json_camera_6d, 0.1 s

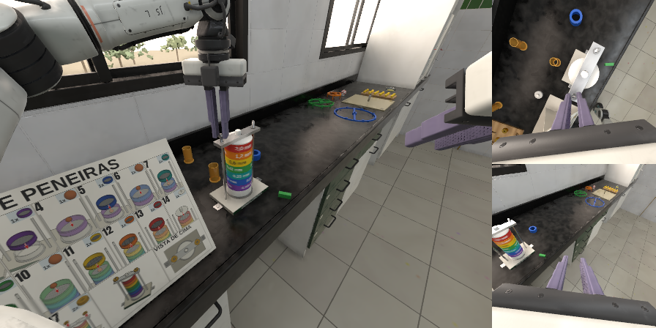R 281 -38 297, 17 14 98, 97 13 -19, 30. L -65 -81 496, 1 82 57, 98 10 -15, 14. Base. Head 25 34. Camera 1364, 0 -82 -57
{"right": {"position": [0.281, -0.038, 0.297], "rotation": [0.153, -0.981, 0.117, 0.974, 0.130, -0.186], "gripper": 0.030}, "left": {"position": [-0.065, -0.081, 0.496], "rotation": [0.175, -0.560, 0.810, 0.985, 0.095, -0.147], "gripper": 0.014}, "base": [0.000, 0.000, 0.000], "head": [0.441, 0.601]}

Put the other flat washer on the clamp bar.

{"right": {"position": [0.281, -0.038, 0.297], "rotation": [0.153, -0.981, 0.117, 0.974, 0.130, -0.186], "gripper": 0.030}, "left": {"position": [-0.065, -0.073, 0.502], "rotation": [0.174, -0.560, 0.810, 0.985, 0.095, -0.146], "gripper": 0.010}, "base": [0.000, 0.000, 0.000], "head": [0.439, 0.600]}
